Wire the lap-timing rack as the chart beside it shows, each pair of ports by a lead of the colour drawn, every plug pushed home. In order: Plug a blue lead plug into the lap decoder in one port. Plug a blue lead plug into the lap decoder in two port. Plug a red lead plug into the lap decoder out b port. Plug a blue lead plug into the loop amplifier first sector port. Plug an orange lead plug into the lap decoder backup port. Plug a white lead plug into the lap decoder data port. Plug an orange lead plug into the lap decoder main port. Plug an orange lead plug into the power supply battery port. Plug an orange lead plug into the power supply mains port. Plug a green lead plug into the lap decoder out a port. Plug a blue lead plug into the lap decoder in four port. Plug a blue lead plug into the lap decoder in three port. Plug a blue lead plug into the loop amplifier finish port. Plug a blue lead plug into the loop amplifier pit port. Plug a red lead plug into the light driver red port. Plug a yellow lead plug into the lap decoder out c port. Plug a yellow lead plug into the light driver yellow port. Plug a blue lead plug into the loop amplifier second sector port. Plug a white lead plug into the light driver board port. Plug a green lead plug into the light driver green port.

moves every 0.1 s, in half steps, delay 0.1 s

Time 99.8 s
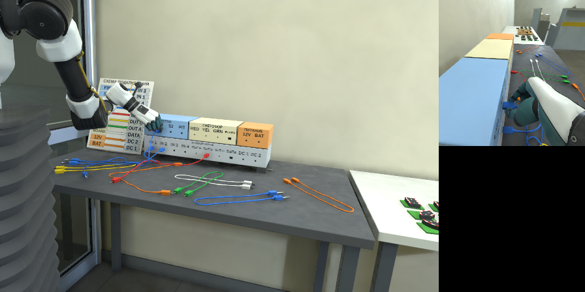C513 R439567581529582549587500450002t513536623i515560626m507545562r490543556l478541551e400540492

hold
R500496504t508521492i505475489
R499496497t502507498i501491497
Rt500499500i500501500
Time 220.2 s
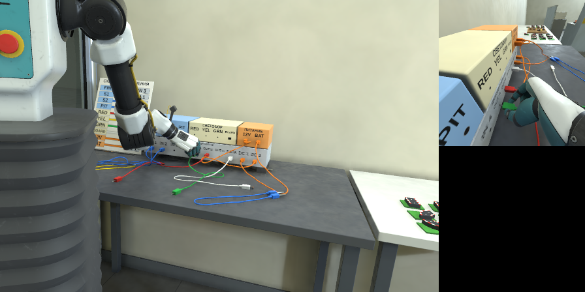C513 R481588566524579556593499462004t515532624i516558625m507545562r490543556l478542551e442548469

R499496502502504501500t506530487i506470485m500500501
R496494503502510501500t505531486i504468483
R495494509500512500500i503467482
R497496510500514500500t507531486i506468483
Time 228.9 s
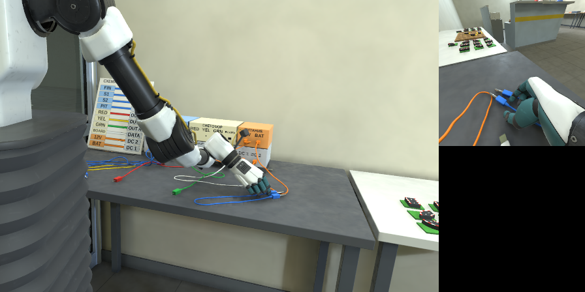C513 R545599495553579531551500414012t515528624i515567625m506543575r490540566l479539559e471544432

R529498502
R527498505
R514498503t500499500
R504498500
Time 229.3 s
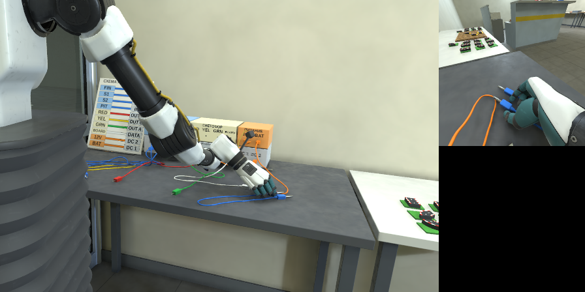C513 R550600496553579532551500414012t515528624i515567625m506543575r490540566l479539559e472542436

hold
hold
hold
Rt500504500i501495500
hold
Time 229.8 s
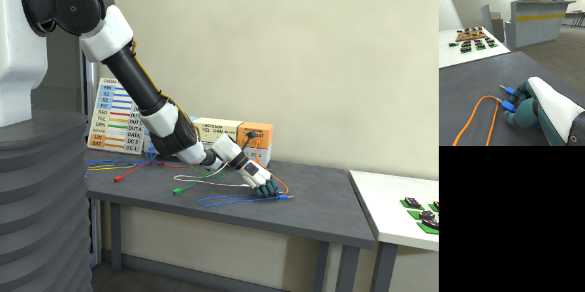C513 R551600496553579532551500414013t515527624i515567625m506543575r490540566l479539559e472541437

Ri500495500
Rt499504500i500495500
Ri500495500
Rt499500500i500499500
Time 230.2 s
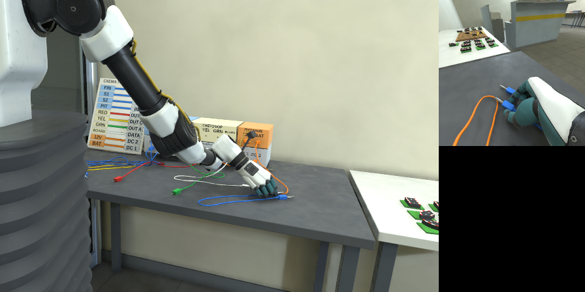C513 R551600496553579532551500414007t516530624i516561626m506543575r490540566l479539559e472541437

Rt500506498i501494498m500500499r500500499l500500499
Rt500513496i502488495m500500497r500500497l500500497
Rt500515495i502486495
Rt500509498i501493498m500500497r500500497l501500497
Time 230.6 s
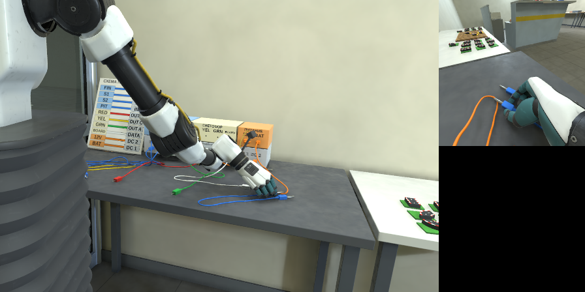C513 R551600496553579532551500414005t516532624i516559625m506544573r490540565l479539558e472541437

Rt500506498i501495498m500500497r500500497
Rt500507498i501493498m500500497r500500497l501501498
Rt500506498i501494498m500500497r500500497l500500498
Rm500500497r500500497l500500498
Rm500500497l500501498
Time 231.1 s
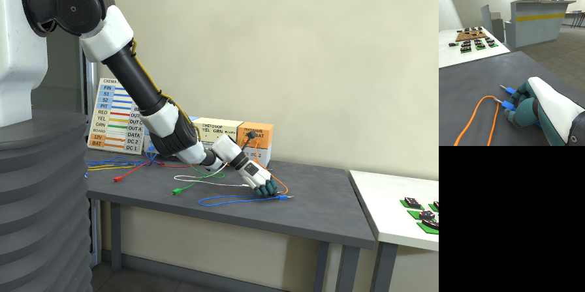C513 R551600496553579531551500414005t516532624i516559625m507544569r490540561l479540555e472541437

R496478500t500510498i501491497m500500497r500501498
R491436504t500511497i502489496m500500497l500501499
R484402509t501512497i502488496l500501499
R474392515499496502500t501513496i502487495m500501498r499501499
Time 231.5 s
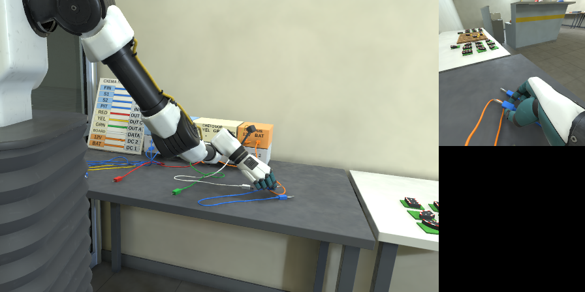C513 R550595496553579531551500414004t515532624i516559625m507544565r490540558l479541552e474542434

R464396521498490504500t502516495i502484494l500501499
R455402524495480504500t503519494i503481493r500501499
R451412519496470503500t503521492i504479491r500501499
R452424506502464496500t504524491i505477490
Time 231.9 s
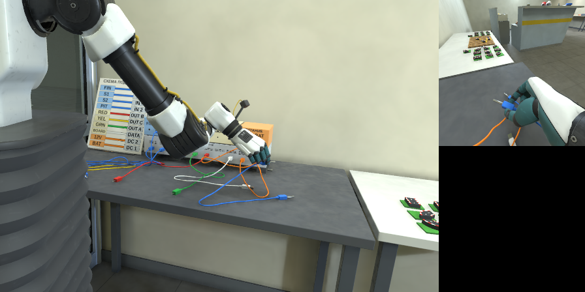C513 R542572501547581535560500420004t515533624i516559625m507545563r490542557l478542551e479540429

R455434492511464488500t504526489i505474488r500502499
R457438479526468477500
R457438475537472470500
R451434478544476469500
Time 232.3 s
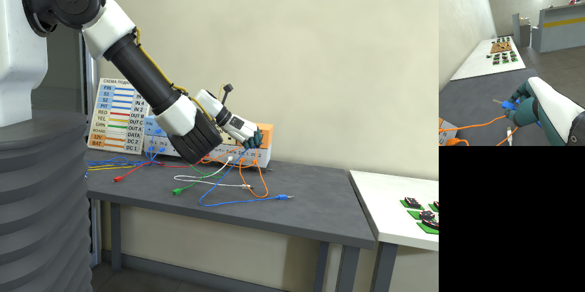C513 R533558500546570555577500437003t515534624i516559625m507545563r490543556l478542551e486538414

R456442485538482475500
R473468495521490486500
Rt504523491i505476489
Rt503520493i504478491
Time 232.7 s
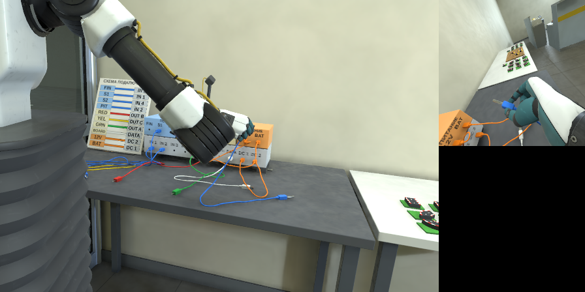C513 R526548498548549573584500445003t515534624i516559625m507545563r490543556l478542551e492533399

Rt502512496i502486495m500500499
Rt502510497i502488496
hold
R499498502t503511497
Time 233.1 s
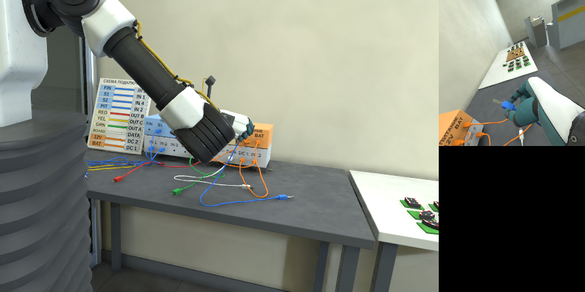C513 R526549498548549573584500445004t515533624i516559625m507545562r490543556l478542551e492533399

hold
hold
hold
B502502501
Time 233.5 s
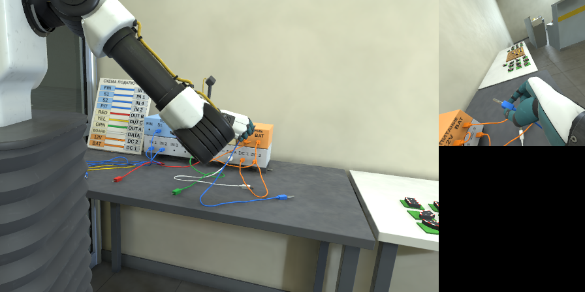C513 R526549498548549573584500445004t516532624i516559625m507545562r490543556l478542551e492533400

B508509506
B516520513
B525531519
B532540524
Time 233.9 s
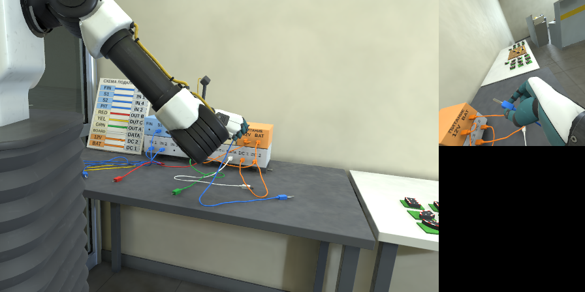C513 R519549505545549574585500448004t516532624i516559625m507545562r490543556l478542551e487534404

B537545528
B539548530
B539548530
B535544527
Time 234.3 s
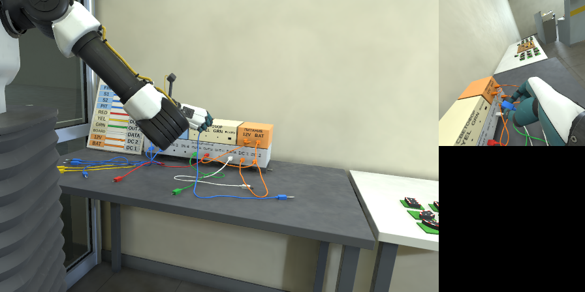C513 R492549528541549577589500454004t516532624i516559625m507545562r490543556l478542551e467534426

R502498496 B530537523
B523528518
B515517511
hold
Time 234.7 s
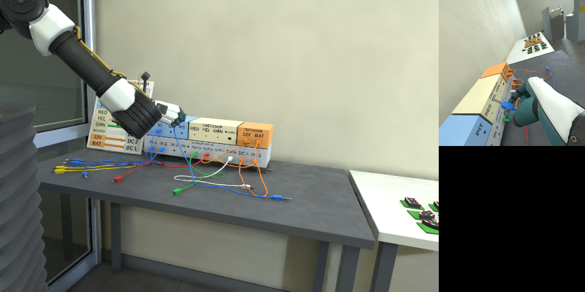C513 R464549548535549580592499460004t516532624i516559625m507545562r490543556l478542551e449533443

hold
hold
hold
hold
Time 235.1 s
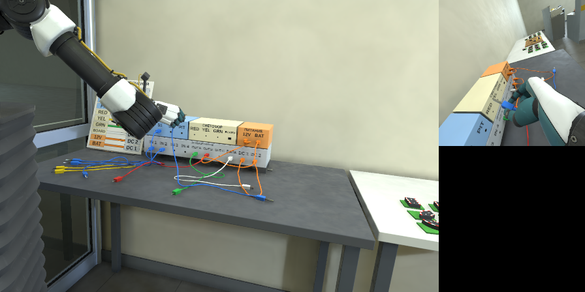C513 R466549548534549580592500460004t516532624i516559625m507545562r490543556l478542551e448532445

hold
hold
hold
hold
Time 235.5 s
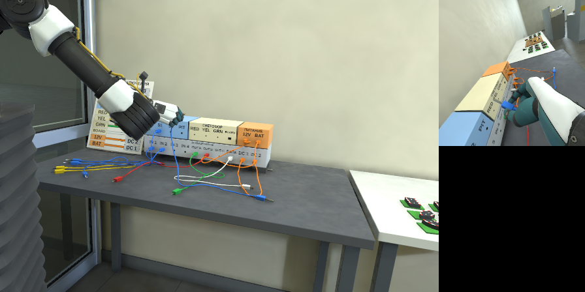C513 R464549548534549580592500460004t516532624i516559625m507545562r490543556l478542551e447533445

hold
hold
R494522515480492507500
R494548528458482514500
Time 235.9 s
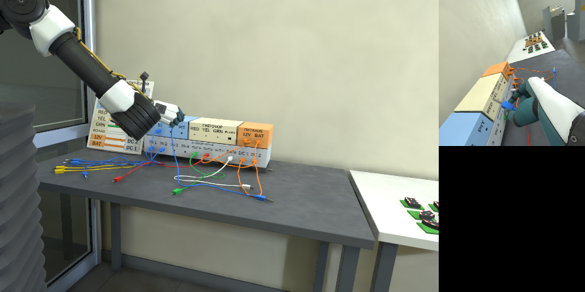C513 R464549548534551579592500461004t517532624i516559625m507545562r490543556l478542551e447533445

R501562519451476515500t501513496i502487495
R506564501457476513500t501516495i503484494
R504558493468480510500t501519494i503482493
R498550499479486505500t502521492i503479491
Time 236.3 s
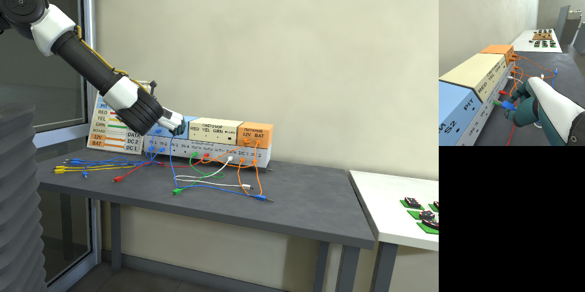C513 R464564550516576563597500476004t516533624i516559625m507545562r490543556l478542551e449531448

R494554520490492502500t502519493i503481492
R495564543495496502500t502511497i502489496
R501578553t502512496i502487495
R505580550t502515495i503484494
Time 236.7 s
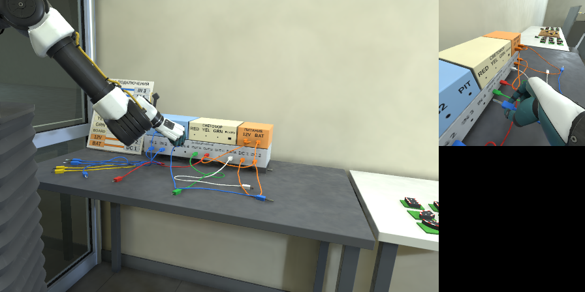C513 R464577555510581558598500482004t516533624i516559625m507545562r490543556l478542551e441538451

R503552529t502518494i503481493
R502516510501500498500t502521492i504479491
Rt503523491i505476490
R499496497t502516495i503484494
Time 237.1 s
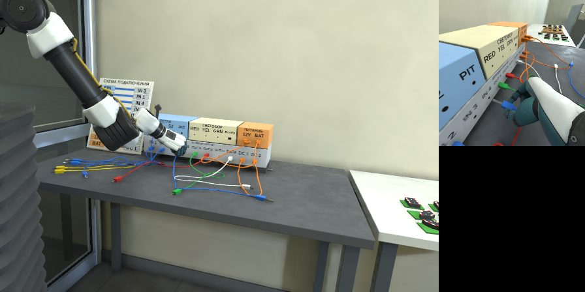C513 R465587561511581557598500482003t516533624i517559625m507545562r490543556l478542551e431545457

Rt502511497i502488496
Ri502488496
hold
R499498506498508499500
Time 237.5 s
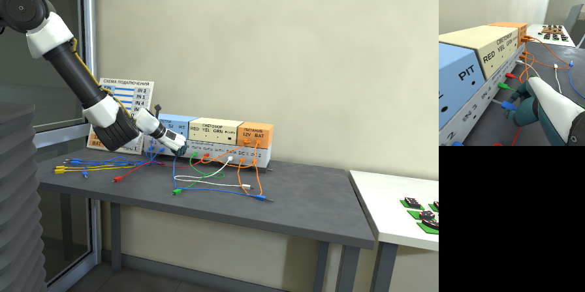C513 R465587561511581558598500482004t516533624i516559625m507545562r490543556l478542551e430545457

R501500514497516501500
R499500518497514501500
R500500513
R500498509
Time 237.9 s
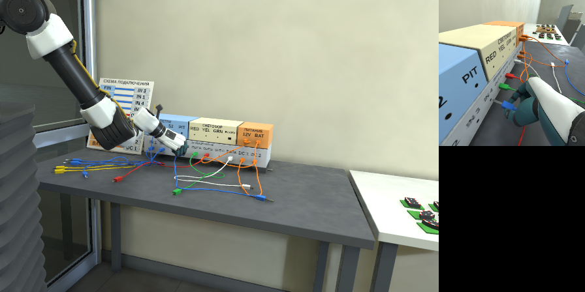C513 R466587563515582555597500474004t516533624i516559625m507545562r490543556l478542551e426546463

R502496508
R502496505
R502496505
R500496504
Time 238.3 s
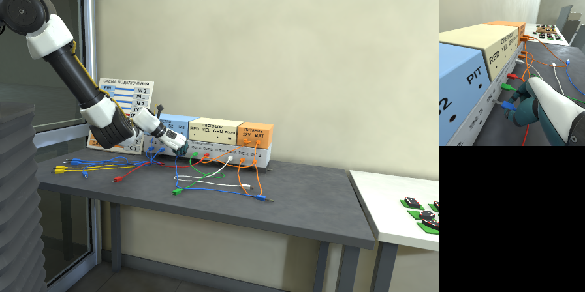C513 R467588565515582555597500474004t516533624i516559625m507545562r490543556l478542551e425545465

hold
hold
hold
R500496500500502500500t503513496
R500496500500506500500i502487495
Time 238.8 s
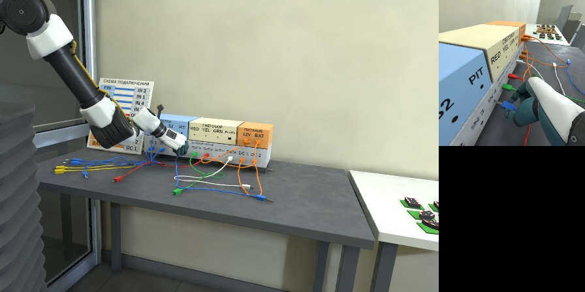C513 R467587566515582555597500474004t516533624i516559625m507545562r490543556l478542551e425545466

R501496503500508500500
R501496507500508500500t503514496
R499496511500508500500t503515495i502486495m500500501
R499496511500508500500t504519493i503482493
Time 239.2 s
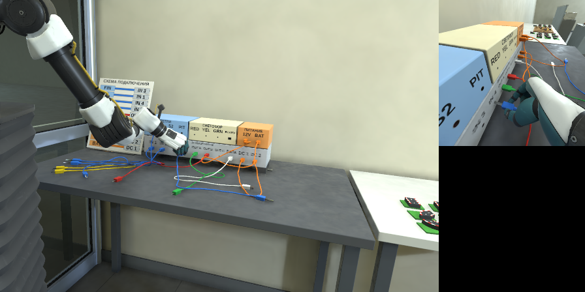C513 R467587567517582554595500470004t515533624i516558625m507545562r490543556l478542551e423545468

R501496512500508500500t505515495i503485495
R502496513500508500500t506518494i503482493
R500494516501508498500t507520493i504479491
R500496516501508498500t506523491i504475489
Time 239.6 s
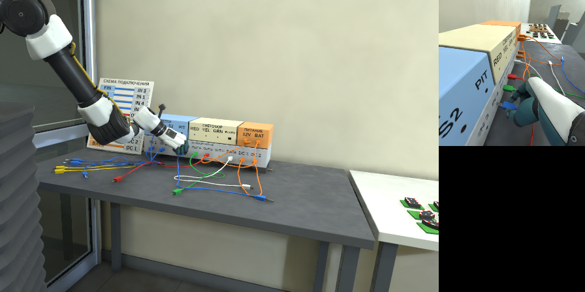C513 R468587568520582553593500464003t514534624i516559626m507545563r490543556l478542551e421545473

R500496516500506500500t507526489i504473487
R499494518502506501500t508528487i503470484
R500494521503506499500
R501496523503506499500t511528488
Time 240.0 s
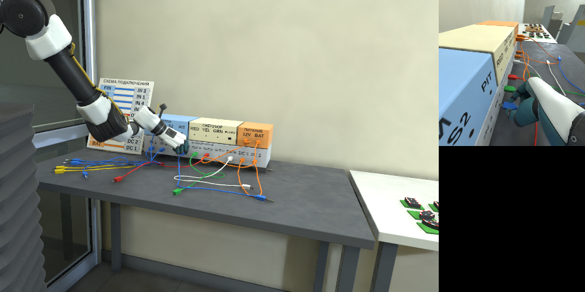C513 R468587570523583551591500459002t512535623i516559625m507545563r490543556l478542551e418544477

R503496524i506470485
R502496522500502500500
R499496518500504500500
R499494515503506499500
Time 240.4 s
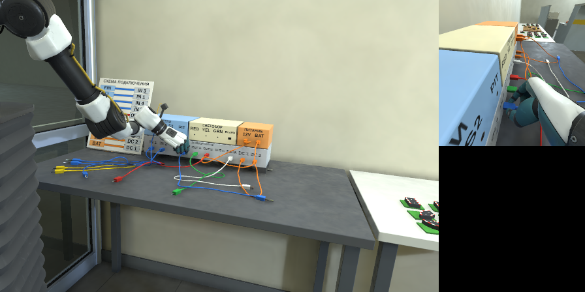C513 R469587572525583551590500456002t512535623i516559625m507545563r490543556l478542551e416542481

R499496515503504499500t513528487i506471485
hold
hold
hold
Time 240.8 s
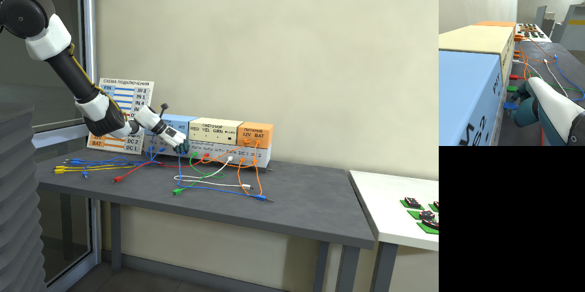C513 R469587573527583550588500453002t511535623i516559625m507545563r490543556l478542551e415541483

R500496504t508514495i503484494
R498496499t500499500i500499500
R498496499t500498500i500502500
Rt500496500i499504500
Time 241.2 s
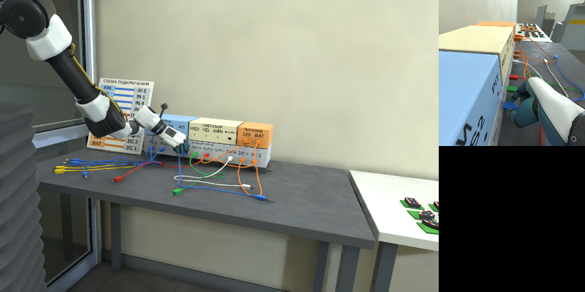C513 R469587572527582550588500453004t511534623i516561626m507545563r490543556l478542551e415542482

Rt501492500i499508499m500500502r500499502l500499501
Rt503492501m500500504r500496504l500500503
Rt503495501i500504500m500499504r500499505l500499503
Rm499499507r500499503l501498506
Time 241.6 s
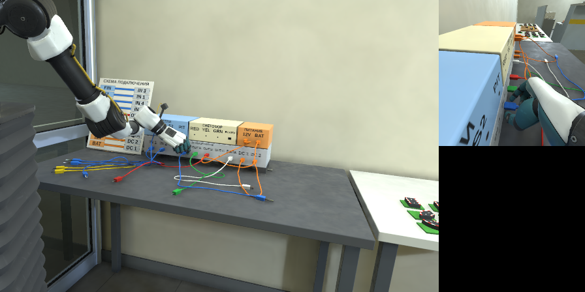C513 R469587573527582550589500453014t512527623i515568625m507545565r490542558l478541552e415542482

Rt501500501m499500504r500501504
Rm500501504l500500503
R499496497m500500502r500500503l500500502
Rt501500500m500500502
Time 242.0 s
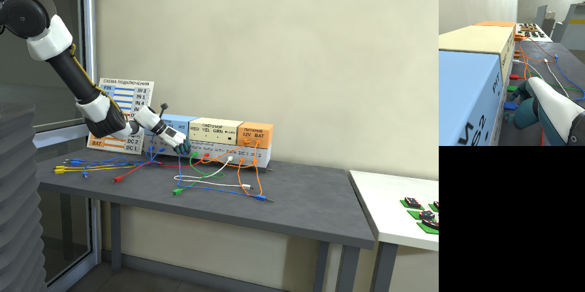C513 R469587573527582550589500453016t514525624i515569625m506544571r490541563l478540558e415542482

Rm500500502r500500502
Rm500500502r500499501
R499496497r500499501
hold
R496482486500496500500
R490458468500488500500
R487440452501482498500
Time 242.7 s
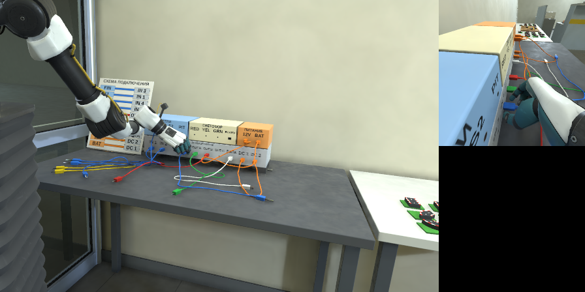C513 R468586572526582551589500454016t515525624i515569625m506544574r490540566l479540559e416543480

R477436445501474498500
R467438444502466501500
R452442442502458501500
R433452444500452500500
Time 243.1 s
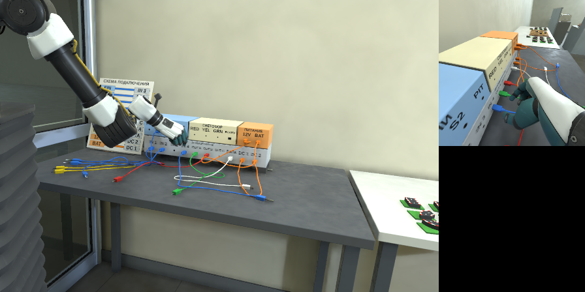C513 R464575562517582555596500471016t515525624i515569625m506544574r490540566l479540559e430544462

R415468447500446500500
R404486455502446501500
R402504463502446501500
R401514469504446502500
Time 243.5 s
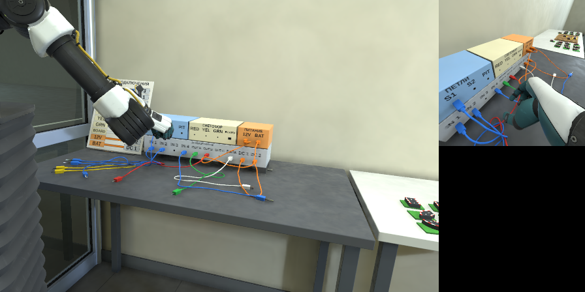C513 R447568551496581558600499507016t515525624i515569625m506544574r490540566l479540559e443537444

R400520471504444502500
R401524472504442502500
R402526475504442502500
R404530480503440504500
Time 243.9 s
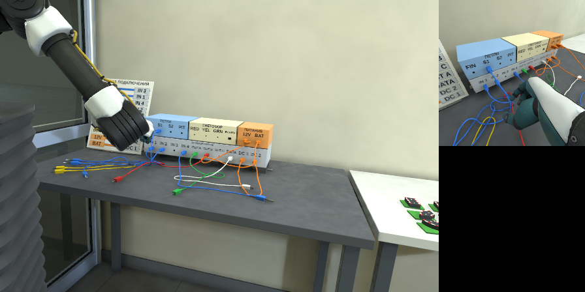C513 R425572545473580554589499545016t515525624i515569625m506544574r490540566l479540559e442538431

R406532488503440504500
R411532497503440504500
R410530506501438503500
R409530517499438502500
